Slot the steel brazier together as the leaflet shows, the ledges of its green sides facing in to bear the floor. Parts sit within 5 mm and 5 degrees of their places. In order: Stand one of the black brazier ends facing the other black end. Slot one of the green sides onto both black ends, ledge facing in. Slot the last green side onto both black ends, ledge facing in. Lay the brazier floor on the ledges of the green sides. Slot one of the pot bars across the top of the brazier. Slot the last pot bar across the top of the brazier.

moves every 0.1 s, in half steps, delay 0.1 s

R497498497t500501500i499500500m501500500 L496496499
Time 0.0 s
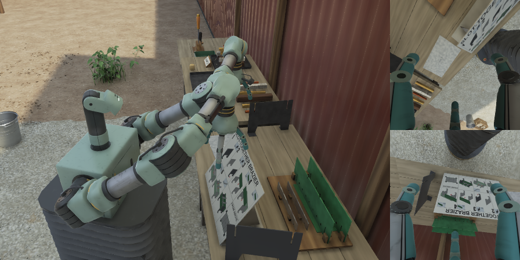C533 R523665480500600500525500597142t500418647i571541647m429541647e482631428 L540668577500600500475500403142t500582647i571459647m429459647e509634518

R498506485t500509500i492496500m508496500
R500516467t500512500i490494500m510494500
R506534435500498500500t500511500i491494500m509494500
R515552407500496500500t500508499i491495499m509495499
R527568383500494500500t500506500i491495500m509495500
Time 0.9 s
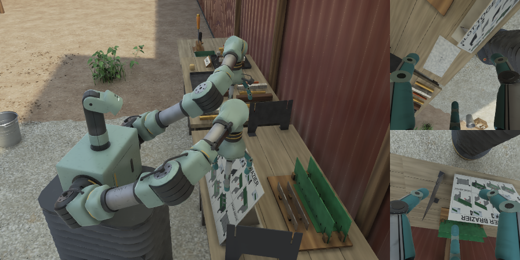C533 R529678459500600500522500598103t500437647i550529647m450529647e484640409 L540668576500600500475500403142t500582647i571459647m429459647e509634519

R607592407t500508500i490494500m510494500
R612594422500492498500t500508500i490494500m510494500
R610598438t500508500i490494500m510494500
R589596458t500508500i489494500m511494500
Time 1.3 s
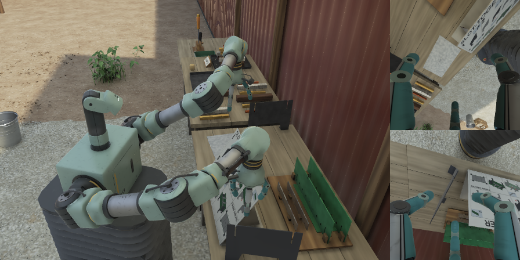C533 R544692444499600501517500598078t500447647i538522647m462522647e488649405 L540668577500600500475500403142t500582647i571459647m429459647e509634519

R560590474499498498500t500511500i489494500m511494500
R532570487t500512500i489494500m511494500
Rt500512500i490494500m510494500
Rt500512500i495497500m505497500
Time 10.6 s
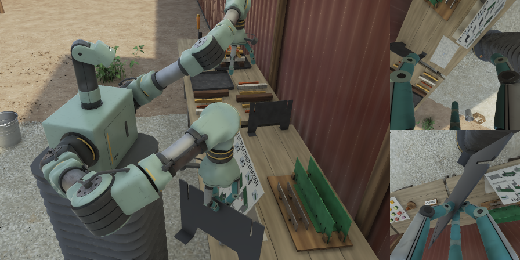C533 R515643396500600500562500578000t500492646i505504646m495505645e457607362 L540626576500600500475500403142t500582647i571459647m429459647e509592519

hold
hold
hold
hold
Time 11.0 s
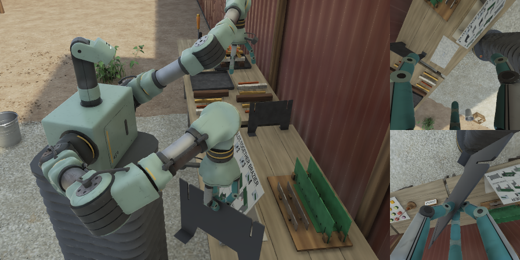C533 R515643396500600500562500578000t500492646i505504646m495505645e457606362 L540625576500600500475500403142t500582647i571459647m429459647e509591518

B500500501
B501501506
B502503514
B504505524
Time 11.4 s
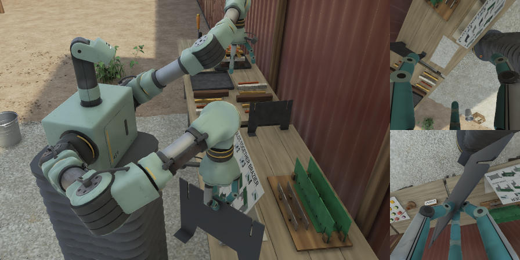C533 R515643396500600500562500579000t500492646i505504646m495504645e457606362 L539625577500600500475500403142t500582647i571459647m429459647e509591519

B505508533
B507510541
B508512549
B509513557
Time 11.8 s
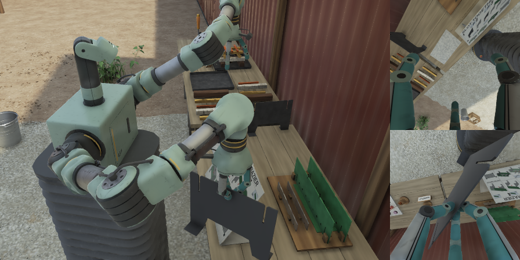C533 R524643407500600500555500583000t500492646i505504646m495504645e470606369 L534625589500600500483500401142t500582647i571459647m429459647e508591530

B510514564
B511515570
B511517576
B512519581
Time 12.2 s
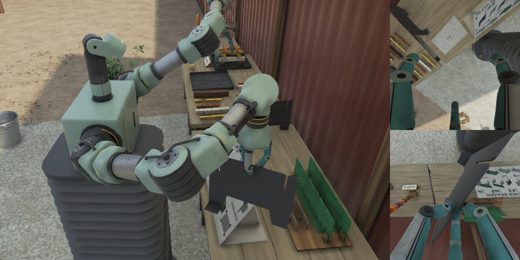C533 R541643432500600500540500592000t500492646i505504646m495504645e494606385 L520625613500600500500500400142t500582647i571459647m429459647e505591550

B512520584
B513520587
B513521590
B514521591
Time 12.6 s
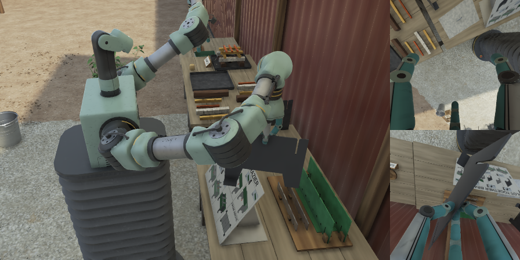C533 R556643470500600500518500598000t500492646i505504646m495505645e521606413 L494625641500600500523500403142t500582647i571459647m429459647e494591576

B513521591
B513521590
B513521589
B513520586
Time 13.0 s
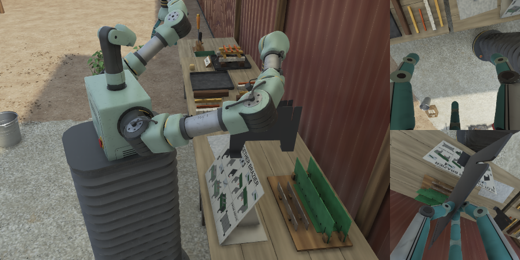C533 R562643514500600500493500600000t500492646i505504646m495505645e542606450 L460625664500600500546500411142t500582647i571459647m429459647e476591601

B512519583
B512518579
B511517573
B510515567
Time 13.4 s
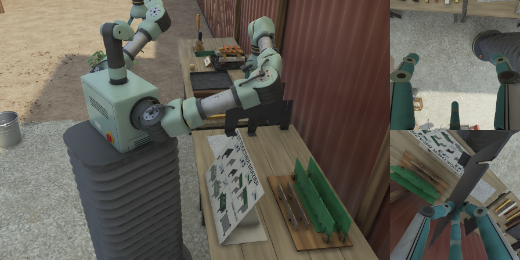C533 R558643555500600500471500596000t500492646i505504646m495505645e553606487 L424625677500600500566500425142t500582647i571459647m429459647e454591619

B509513560
B508512554
B507510546
B506508537
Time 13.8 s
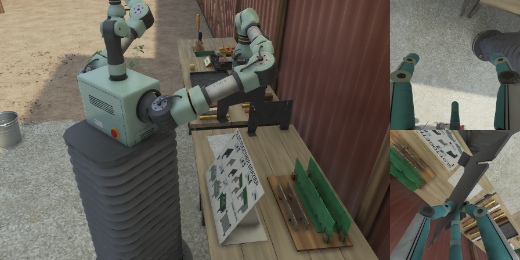C533 R549643584500600500455500589000t500492646i505504646m495505645e556606516 L395625681500600500578500437142t500582647i571459647m429459647e435591629

B505506528
B503505520
B502503511
B503500508
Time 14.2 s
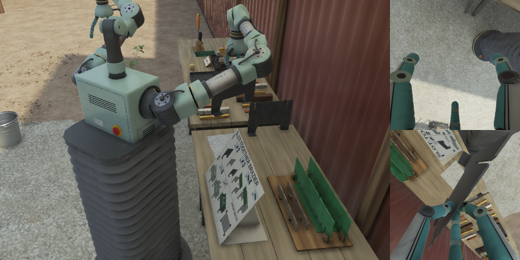C533 R542643598500600500447500585000t500492646i505504646m495505645e555606531 L381625682500600500583500444142t500582647i571459647m429459647e425591633

B510499516
B520498533
B530499550
B538499564
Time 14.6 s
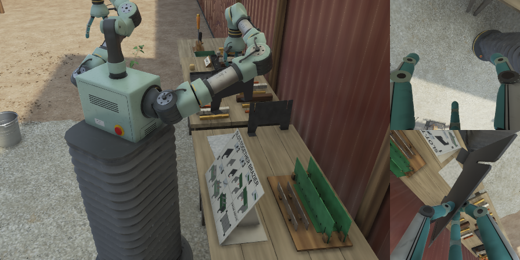C533 R541642604500600501443499582000t500492646i505504646m495504645e557606540 L376624680500600501585500448142t500582647i571459647m429459647e423591636

B543499572
B545499576
B544500574
B540500568
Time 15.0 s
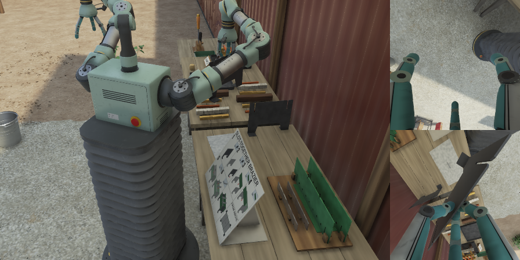C533 R534644641500600500429500570000t500492646i505504646m495505645e561606579 L358626686500600499594500465142t500582647i571459647m429459647e411591648

R493484484 B533499557
B524499542
B514499525
hold
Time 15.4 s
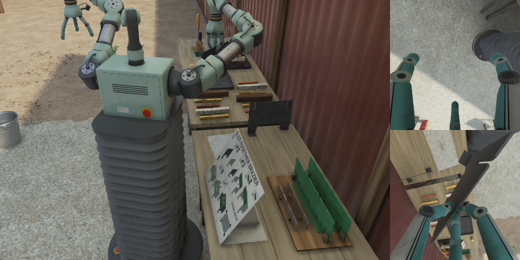C533 R522643668500600500418500558000t500492646i505504645m495505645e560606612 L341625683500600500598500480142t500582647i571459647m429459647e400590655

hold
hold
hold
hold
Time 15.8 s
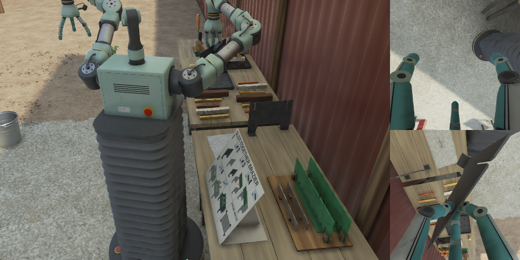C533 R521642670500600500417500556000t500492646i505504645m495504645e559606615 L339625682500600500598500482142t500582647i571459647m429459647e399590656

Ri471482473
hold
hold
hold
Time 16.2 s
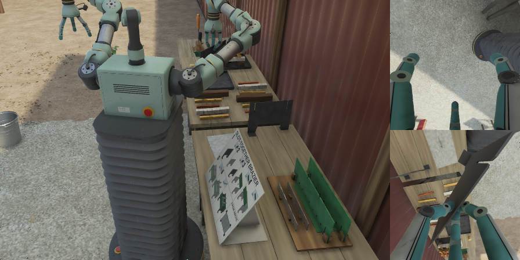C533 R520643671500600500417500556000t500492646i505504645m495504645e559606615 L339625683500600500598500482142t500582647i571459647m429459647e399591656

hold
hold
hold
hold
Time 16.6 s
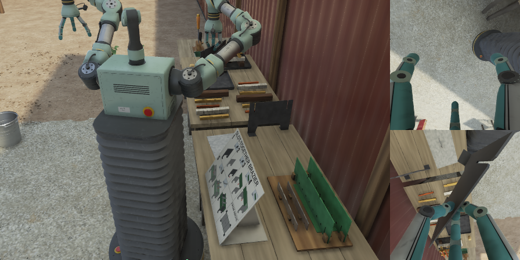C533 R521643670500600500417500556000t500492646i505504645m495504645e559606615 L339625682500600500598500482142t500582647i571459647m429459647e399591656

E499500
E487500
E464501
E431503
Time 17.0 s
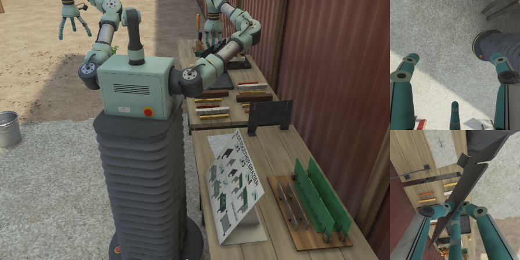C533 R521643671500600500417500556000t500492646i505504645m495504645e559606615 L339625683500600500598500482142t500582647i571459647m429459647e399591656

E397504
E367505
Ri472482473 E346506
Rm527482474 E335507
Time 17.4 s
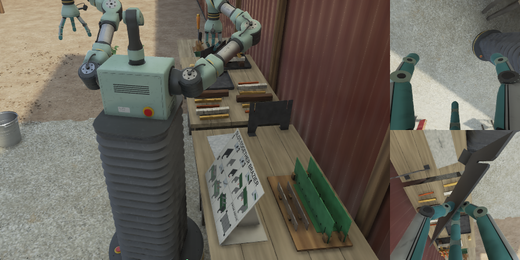C533 R521643670500600500417500556000t500492646i505504645m495504645e559606615 L339625682500600500598500482142t500582647i571459647m429459647e399591656

Ri473482473 E334507
Ri474482473m526482474 E344506
R497490495 E363505
Ri475482473m525482473 E392504
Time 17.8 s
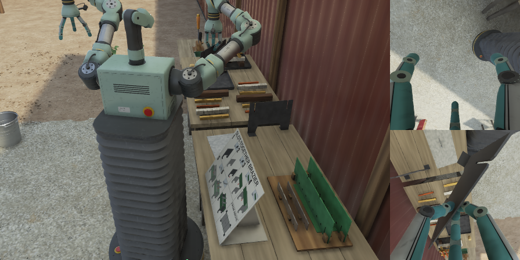C533 R521643671500600500417500556000t500491646i505504645m495504645e559606615 L339625683500600500598500482142t500582647i571459647m429459647e399591656

Rm524482474 E428503
Ri476482473
Ri477482474m523482474 L498498496
Rm522482475
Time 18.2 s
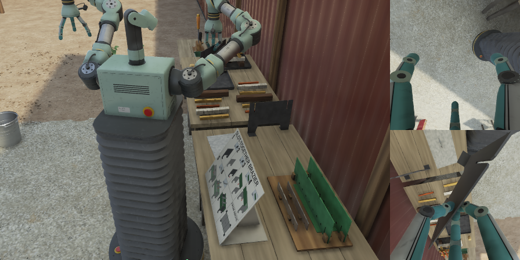C533 R521643670500600500417500556000t500491646i505504644m495504644e559606615 L339625682500600500598500482142t500582647i571459647m429459647e399591656

Ri478482475
Rm521482476
Ri479482476m520482477
hold
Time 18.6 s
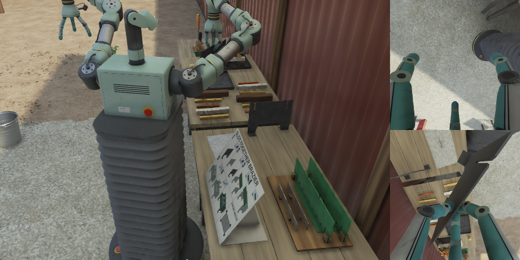C533 R521643671500600500417500556000t500491646i505504643m495504643e559606615 L339625682500600500598500482142t500582647i571459647m429459647e399591656

R507496486500502500500i478482476m522482477
R524502472500504500500i477482477
R550514447500508500500i476482477m524482478
R576524425500512500500i475482477
R598534404500518500500i474482476m525482477
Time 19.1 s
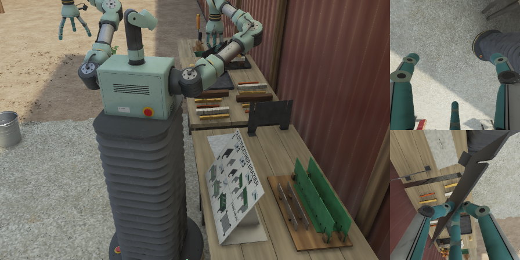C533 R523644668500600500418500558000t500491646i505504643m495505643e561607613 L339625682500600500598500482142t500582647i571459647m429459647e399591656

R611540391500524500500
R617544385500528500500i473482476m526482477
R619546384498530499500
R618546383498532499500m527482476
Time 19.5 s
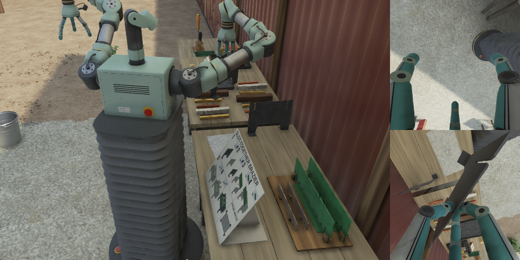C533 R539651654500600500425499566000t500491646i505504644m495504643e574614597 L339625682500600500598500482142t500582647i571459647m429459647e399591656

R617544385498534499500i472482475
R614548386501534498500
R614552386501536498500
R610562389500534500500i471483474m528482475
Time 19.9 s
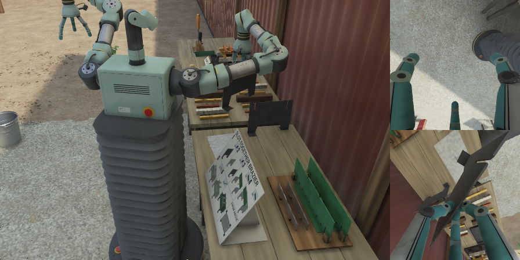C533 R557659637500600500437500578000t500491646i505504644m496504644e583623576 L339625682500600500598500482142t500582647i571459647m429459647e399591656

R609574392498534499500
R604582396498532499500
R600590399498532499500
R599592401498532499500
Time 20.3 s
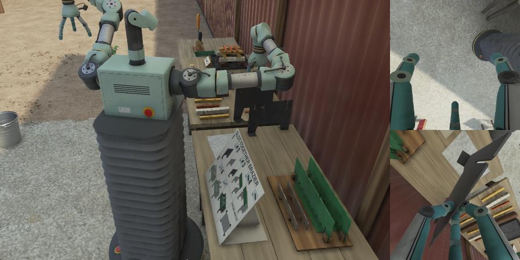C533 R574670621500600501451499587000t500491646i505504645m496504644e585634556 L340625682500600500598500482142t500582647i571459647m429459647e399591656

R599592401498530499500
R600592399499528497500
R600592399501526498500e474552412
R600592399501526498500
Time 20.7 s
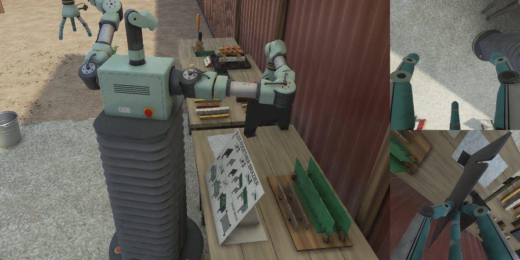C533 R589685607499600500466500594000t500491646i505504645m496504644e583643539 L339625682500600500598500482142t500582647i571459647m429459647e399591656

R600592399501524498500
R598594404501520498500
R590596410498516499500
R572594427498512499500
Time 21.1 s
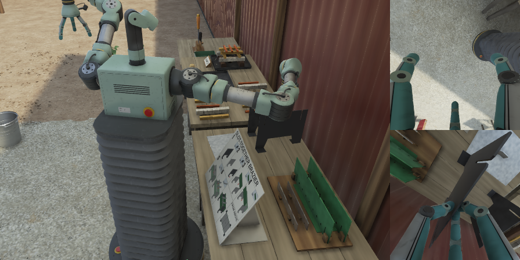C533 R605700593500600501478499597000t500491646i505504645m496504644e579651527 L340625682500600500598500482142t500582647i571459647m429459647e398591656

R548588448498510499500e491532491
R526578468t500522484e493532496
R512550486t500523484e496522500
Rt500501502i499500502m500499502
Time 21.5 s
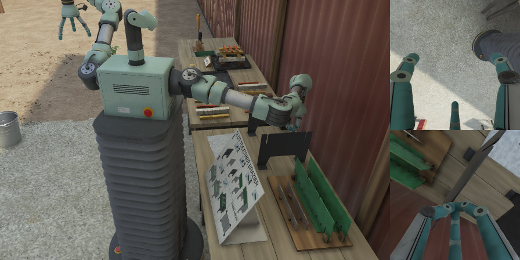C533 R614714584500600500483500599000t500494645i505503645m496503644e577655524 L339625682500600500598500482142t500582647i571459647m429459647e398591656

hold
Rt500503501i497499501m501499502
Rt500512493i485492490m514492491
Rt500511494i486492492m513492492
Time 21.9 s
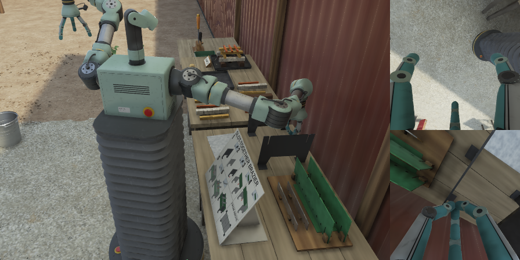C533 R615717583500600500484500599000t500492648i507504648m494504647e576656524 L339625682500600500598500482142t500582647i571459647m429459647e399591656

R497496501t500505497i493496496m506496496
R498496504t500505498m506496497
R497496510t500505498i494496497m505496497
R495496513
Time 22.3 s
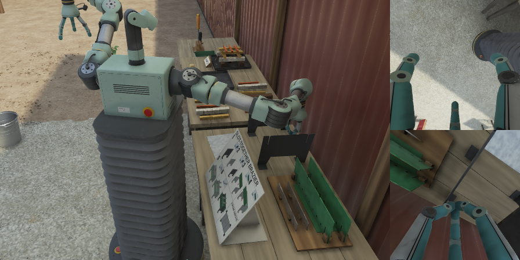C533 R615717583500600500484500599000t500493647i506504647m494504647e576656524 L339625682500600500598500482142t500582647i571459647m429459647e399591656

R493496517
R494496520t500505497
R494496524
R494496524
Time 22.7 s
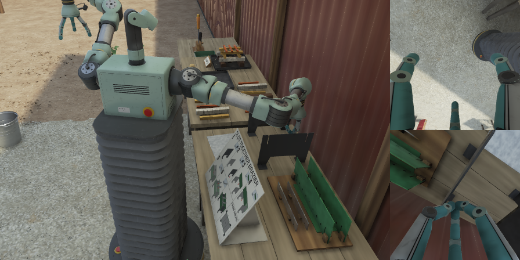C533 R614717586500600500484500599000t500493648i507504648m494504647e577655526 L339625682500600500598500482142t500582647i571459647m429459647e399591656

R494498524
R493496521
R494496520
R493494517i494497497
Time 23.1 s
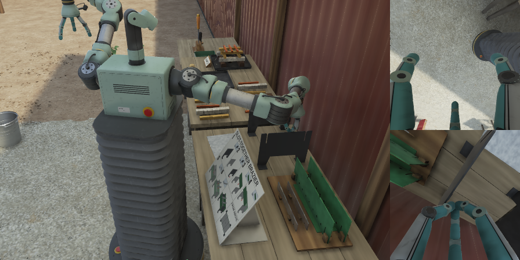C533 R614717590500600500484500599000t500493647i507504648m494504647e579654528 L339625682500600500598500482142t500582647i571459647m429459647e399591656

R495488513t500504498
R494480511m505497497
R496470507
R497462501
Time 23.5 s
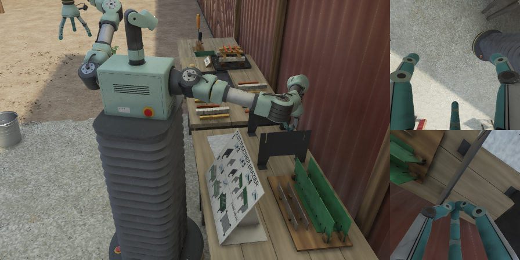C533 R614717592500600500484500599000t500492647i507504648m494504647e579653530 L339625682500600500598500482142t500582647i571459647m429459647e399591656

R497458494t500501498i498499497m502499498
R494458486t500493499i506503499m494503499
R485468476500502500500t500487499i512507499m488507499
R476478472500506500500t500487500i512507500m487507500e487516473
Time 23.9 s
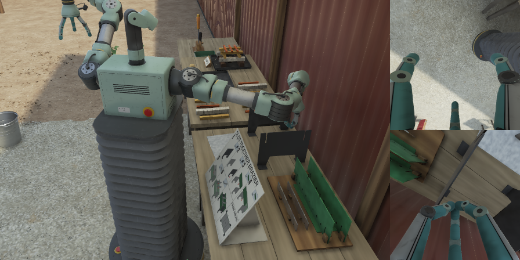C533 R613711592500600500484500599002t500491647i508504647m493504646e579652530 L339625682500600500598500482142t500582647i571459647m429459647e399591656

R468486467500508500500e484518467
R463490467500508500500
R466492471500506500500i501501500m499501500
R472494476500506500500
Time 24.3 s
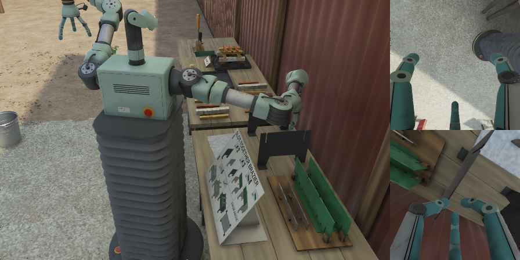C533 R610709588500600500487500599028t500478647i519511646m481511646e577654525 L339625682500600500598500482142t500582647i571459647m429459647e399591656

R482496484t500501500i499500500m501500500
R489496490
hold
hold
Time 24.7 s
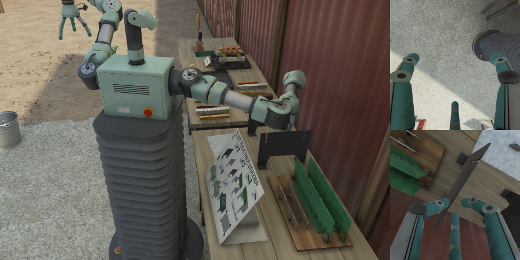C533 R607709585500600500489500599027t500478646i519511646m481511646e576655522 L339625682500600500598500482142t500582647i571459647m429459647e399591656

R496496498
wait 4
R497496501
hold
hold
hold
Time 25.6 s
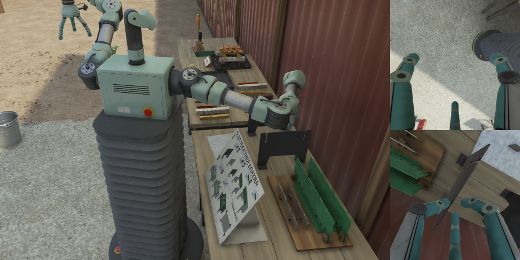C533 R606709585500600500490500599027t500479646i518511646m481511646e576655522 L339625682500600500598500482142t500582647i571459647m429459647e399591656

hold
R496508498
R497520496
R497534496t500503498i496497498m504497498
R497542496t500503500i497498500m502498500
